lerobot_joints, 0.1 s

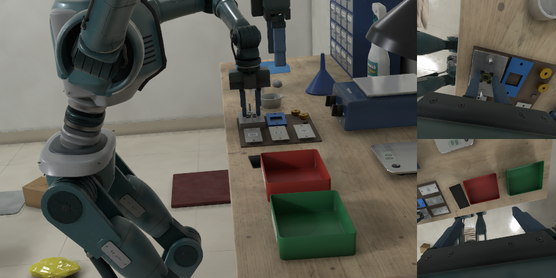R joints -28 131 44 103 126 -90 38, 411 -284 294, 0 0 -100, 0 -100 0, 110. L joints 96 42 -109 119 -94 74 -14, 377 147 40, 0 0 -100, 100 -1 0, 27. Torso joints 355. Base. Camera 292 -1444 549, -2 94 -34, 100 0 -8
{"right_j1.pos": -27.9, "right_j2.pos": 131.0, "right_j3.pos": 43.9, "right_j4.pos": 102.7, "right_j5.pos": 126.3, "right_j6.pos": -89.6, "right_j7.pos": 37.6, "right_grip.pos": 100, "left_j1.pos": 96.0, "left_j2.pos": 42.4, "left_j3.pos": -109.2, "left_j4.pos": 119.3, "left_j5.pos": -93.7, "left_j6.pos": 74.4, "left_j7.pos": -13.8, "left_grip.pos": 25, "t1.pos": 355.4, "forward.pos": 0.0, "left.pos": 0.0, "turn_left.pos": 0.0}

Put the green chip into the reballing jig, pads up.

{"right_j1.pos": -28.1, "right_j2.pos": 130.8, "right_j3.pos": 43.7, "right_j4.pos": 103.2, "right_j5.pos": 126.0, "right_j6.pos": -89.2, "right_j7.pos": 37.7, "right_grip.pos": 100, "left_j1.pos": 97.1, "left_j2.pos": 42.5, "left_j3.pos": -109.7, "left_j4.pos": 119.8, "left_j5.pos": -92.8, "left_j6.pos": 74.3, "left_j7.pos": -13.7, "left_grip.pos": 31, "t1.pos": 358.9, "forward.pos": 0.0, "left.pos": 0.0, "turn_left.pos": 0.0}
